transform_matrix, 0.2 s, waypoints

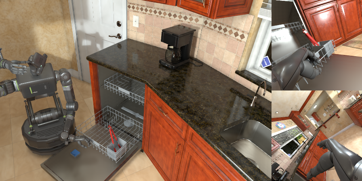R 405 -44 980, 21 97 -10, 97 -20 13, 96, tips 15 -12 123, 21 106 124, 4 106 125, -13 107 122, -28 104 102. L 526 256 152, 39 41 -82, -12 -86 -49, 14, tips 15 -32 124, 21 -61 125, 4 -62 125, -12 -62 122, -28 -64 109. Camera 1919 -14 1667, -73 40 -55, 46 89 2
right matrix: -0.108 0.971 0.213 0.405 0.122 -0.200 0.972 -0.044 0.987 0.131 -0.097 0.980; gripper: 0.096; thumb: 0.015 -0.012 0.123; index: 0.021 0.106 0.124; middle: 0.004 0.106 0.125; ring: -0.013 0.107 0.122; little: -0.028 0.104 0.102
left matrix: 0.911 -0.122 0.394 0.526 -0.293 -0.863 0.411 0.256 0.290 -0.490 -0.822 0.152; gripper: 0.014; thumb: 0.015 -0.032 0.124; index: 0.021 -0.061 0.125; middle: 0.004 -0.062 0.125; ring: -0.012 -0.062 0.122; little: -0.028 -0.064 0.109

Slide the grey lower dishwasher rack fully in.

right matrix: -0.108 0.971 0.213 0.404 0.123 -0.199 0.972 -0.044 0.987 0.131 -0.098 0.980
left matrix: 0.929 -0.186 0.318 0.514 -0.319 -0.840 0.439 0.267 0.186 -0.509 -0.840 0.132; thumb: 0.015 -0.033 0.124
